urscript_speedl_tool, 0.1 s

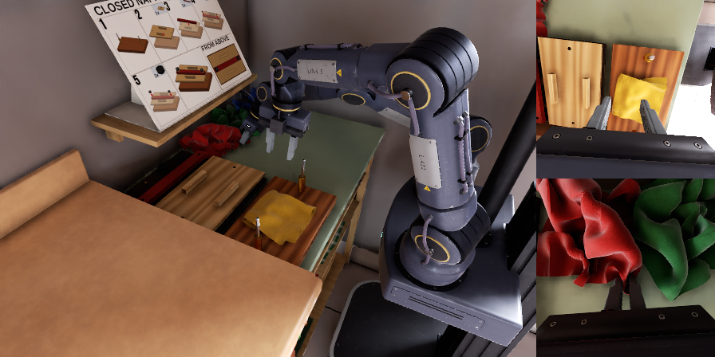R -76 664 1089, -40 89 20, 41 -2 91, 10. L 36 483 740, -6 99 8, 89 10 -44, 45. Base. Camera 680, 1 61 79, 100 -1 0

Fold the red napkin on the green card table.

speedl(in_tool([0.001, 0.005, -0.001, 0.00, 0.00, 0.00]), a=5) # right
rq_move(238) # right
speedl(in_tool([0.000, 0.000, 0.000, 0.00, 0.00, 0.00]), a=5) # left
rq_move(150) # left
set_base([0.000, 0.000, 0.00])
